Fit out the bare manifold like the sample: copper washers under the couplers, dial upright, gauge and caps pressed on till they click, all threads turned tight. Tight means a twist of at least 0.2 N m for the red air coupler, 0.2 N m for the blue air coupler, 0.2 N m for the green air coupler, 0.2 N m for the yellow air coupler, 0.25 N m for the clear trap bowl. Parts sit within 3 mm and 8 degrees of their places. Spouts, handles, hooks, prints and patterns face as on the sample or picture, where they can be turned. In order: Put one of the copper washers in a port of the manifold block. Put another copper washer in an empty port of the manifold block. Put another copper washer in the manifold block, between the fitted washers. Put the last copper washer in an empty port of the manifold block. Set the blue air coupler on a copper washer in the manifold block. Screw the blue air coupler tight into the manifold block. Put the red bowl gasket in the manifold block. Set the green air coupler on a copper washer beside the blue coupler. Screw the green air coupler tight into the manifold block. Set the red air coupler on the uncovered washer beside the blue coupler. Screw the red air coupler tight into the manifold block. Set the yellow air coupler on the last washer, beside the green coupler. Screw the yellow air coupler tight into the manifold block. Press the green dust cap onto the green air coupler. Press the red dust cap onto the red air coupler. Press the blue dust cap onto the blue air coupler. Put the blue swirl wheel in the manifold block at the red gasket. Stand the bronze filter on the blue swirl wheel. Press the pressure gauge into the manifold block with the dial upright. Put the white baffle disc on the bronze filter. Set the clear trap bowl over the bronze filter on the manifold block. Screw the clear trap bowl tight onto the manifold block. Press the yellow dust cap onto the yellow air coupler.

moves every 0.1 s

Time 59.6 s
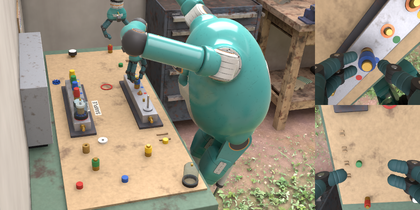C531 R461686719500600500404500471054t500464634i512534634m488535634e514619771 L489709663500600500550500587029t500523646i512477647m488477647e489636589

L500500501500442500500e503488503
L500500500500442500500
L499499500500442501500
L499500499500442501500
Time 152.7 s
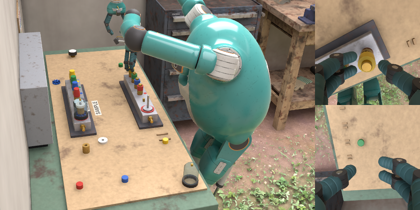C531 R459686739500600500404500472032t500475645i512524646m488524647e522625779 L481709689500600500513500599030t500524645i512477647m488477647e490644615

L499500500500442500500
L499500500500442500500
L500500500500442500500
L500500499500441500500
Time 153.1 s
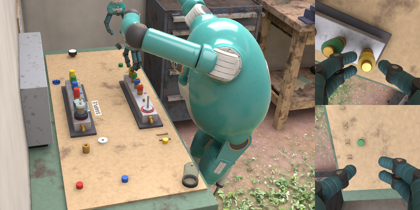C531 R459686739500600500404500472032t500475645i512524646m488524647e522625779 L481709689500600500432500574030t500524645i512477647m488477647e490641615

L500500500500441501500e503488501
L500500500500441500500
L500500499500442500500
L500500499500441500500
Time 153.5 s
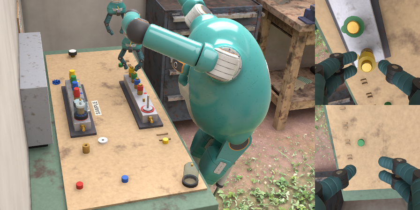C531 R459686739500600500404500472032t500475645i512524646m488524647e522625779 L481709689500600500400500495030t500524645i512477647m488477647e491637616

L500500500500441500500
L500500499500442500500
L500502500500442500500
L500504499500445500500t500496500i500505500m500505500
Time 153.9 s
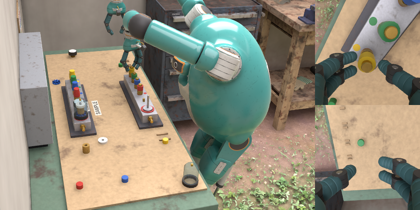C531 R459686739500600500404500472032t500475645i512524646m488524647e522625779 L481709689500600500439500421030t500524645i512477647m488477647e493632617

L500503500500465500500t500495500
L500501500500488500500t500495500i500505500m500505500
Lt500495500i500505500m500506500
L500500500500500500500t500501500i500502500m500506500
Lt500497499i500503499m500502499
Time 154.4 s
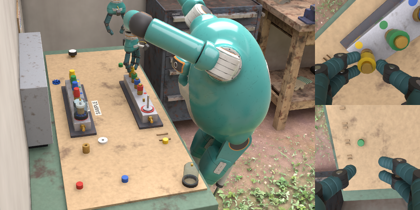C531 R459686739500600500404500472032t500475645i512524646m488524647e522625779 L481710689500600500456500410021t500520646i512482647m488483647e494631617

Lt500491496i500507497m500506497
Lt500485494i500510496m500509496
L500500500500504500500t500486495
L500500500500524500500m500510497
L500500500500546500500i500510496
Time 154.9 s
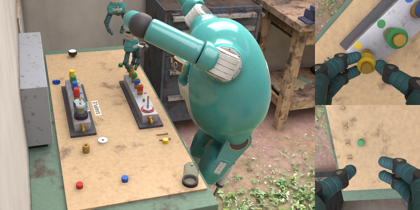C531 R459686739500600500404500472032t500475645i512524646m488524647e522625779 L481710689500600500443500418018t500518645i512483646m488484646e493632617

L500500500500556500500t500487495m500510496
L500500500500559500500
L500500501500559500500t500486495
L500500501500559500500m500511496
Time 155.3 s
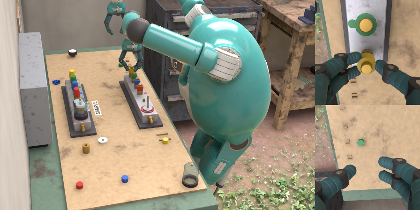C531 R459686739500600500404500472032t500475645i512524646m488524647e522625779 L480710689500600500401500489018t500518645i512483646m488484646e491637616

L500500500500558500500i500511496
L500500500500558500500
L500500500500559500500
L500500500500558500500
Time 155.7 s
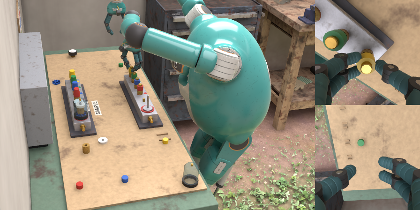C531 R459686739500600500404500472032t500475645i512524646m488524647e522625779 L481710689500600500427500569018t500518645i512483646m488484646e490641615

L500500500500558500500
L500500500500559500500
L500500500500558500500
L500500500500558500500
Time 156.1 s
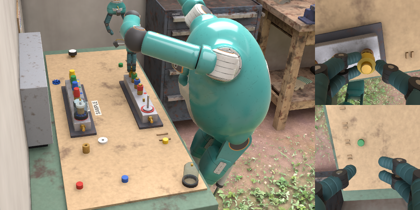C531 R459686739500600500404500472032t500475645i512524646m488524647e522625779 L481710689500600500506500600018t500518645i512483646m488484646e490644615

L500500500500559500500
L500500500500559500500e500502500
L500500500500559500500
L500500500500558500500
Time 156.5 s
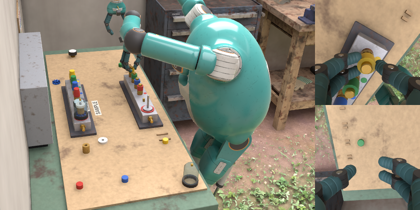C531 R459686739500600500404500472032t500475645i512524646m488524647e522625779 L481710689500600500580500559018t500518645i512483646m488484646e489646615

L500500499500558500500
L500500499500558500500
L499500500500559500500
L499500500500559500500
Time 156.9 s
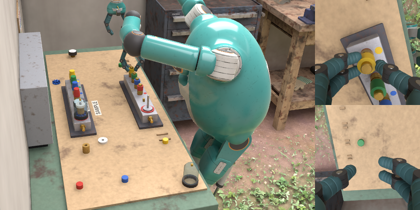C531 R459686739500600500404500472032t500475645i512524646m488524647e522625779 L481710689500600500597500477018t500518645i512483646m488484646e489648614

L499500500500559500500
L499500500500555500500
L499500500500534500500
L500500500500512500500
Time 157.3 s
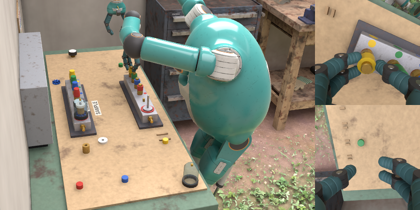C531 R459686739500600500404500472032t500475645i512524646m488524647e522625779 L481710689500600500557500418018t500518645i512484646m488484646e489650614

hold
hold
L500499500t500493497i500505498m500505498
L500498500500496500500t500499500i500501500m500501500
L500497501500476500500t500502500i500499500m500499500
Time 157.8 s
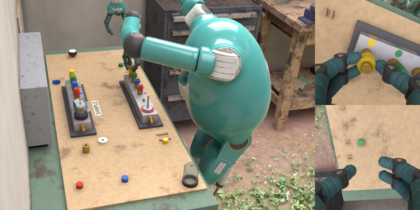C531 R459686739500600500404500472032t500475645i512524646m488524647e522625779 L481710689500600500558500418019t500519645i512483646m488483647e489650614

L500496501500454500500t500503500i500497500m500498500
L500496501500443500500t500503500i500496500m500496500
L500499500500442500500
L500500500500442500500t500501500m500497500
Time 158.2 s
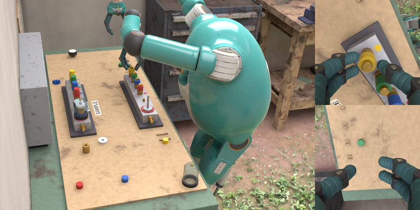C531 R459686739500600500404500472032t500475645i512524646m488524647e522625779 L481709689500600500598500481026t500523646i512479646m488480647e489648614

L500500500500442500500t500501500i500498500m500498500
L500500501500441500500m500498500
L500500501500442500500t500501500
L500500500500442500500e501491502
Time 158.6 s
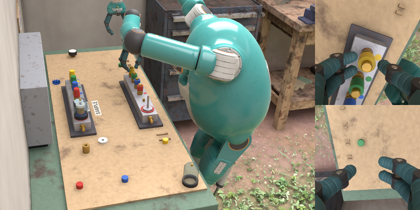C531 R459686739500600500404500472032t500475645i512524646m488524647e522625779 L481709689500600500578500563029t500524646i512478647m488477647e489646615

L500500500500442500500
L499500500500441501500
L500500500500442500500
L500500500500442500500
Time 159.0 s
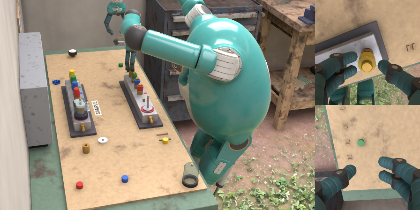C531 R459686739500600500404500472032t500475645i512524646m488524647e522625779 L481709689500600500502500600030t500524646i512477647m488477647e490642615

L499500500500441500500
L499500500500442500500
L500500500500442500500
L500500499500441500500
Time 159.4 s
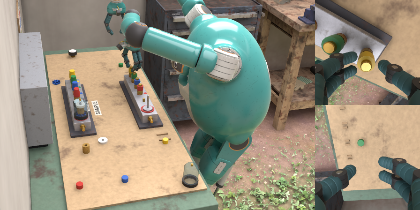C531 R459686739500600500404500472032t500475645i512524646m488524647e522625779 L481709689500600500425500566030t500524646i512477647m488477647e491639616

L500500499500441500500
L500500500500441500500
L500500499499442500500
L500500499500442500500
